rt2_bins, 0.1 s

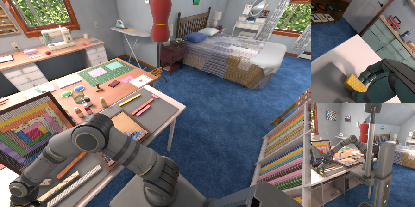R 362 423 24, 0 -1 -100, 4 100 -1, 18, tips 13 24 104, 20 55 105, 6 56 105. Base. Camera -4 100 670, 49 -52 -69, -73 -69 0

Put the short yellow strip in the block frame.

0 128 128 129 128 128 128 244 128 128 128 128 128 128 128 128 128 128 128 128
